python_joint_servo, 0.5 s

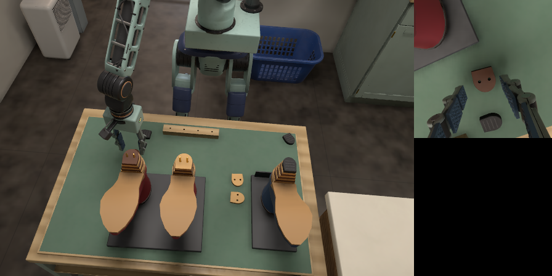R joints 31 47 5 96 -6 37 -15, 497 -237 72, 0 0 -100, -13 -99 0, 58. Torso joints 413. Base. Camera 1050 5 932, -58 0 -82, -7 100 5
arm.servo_j([0.535, 0.816, 0.090, 1.678, -0.109, 0.653, -0.257])
arm.gripper.move(0.058)
torso.move(0.413)
base.move(0.000, 0.000, 0.000)

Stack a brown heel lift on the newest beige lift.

arm.servo_j([0.534, 0.857, 0.087, 1.668, -0.114, 0.623, -0.262])
